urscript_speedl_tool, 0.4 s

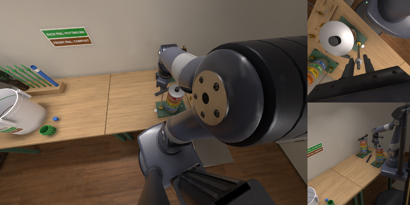R 57 477 355, 0 100 0, -43 0 -90, 29. Base. Head -23 61. Camera 1555, 0 87 49, 100 0 0

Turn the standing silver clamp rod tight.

speedl(in_tool([-0.003, 0.000, -0.001, 0.00, 0.00, -2.11]), a=5)
rq_move(187)
set_base([0.000, 0.000, 0.000])
set_head([0.00, 0.00])
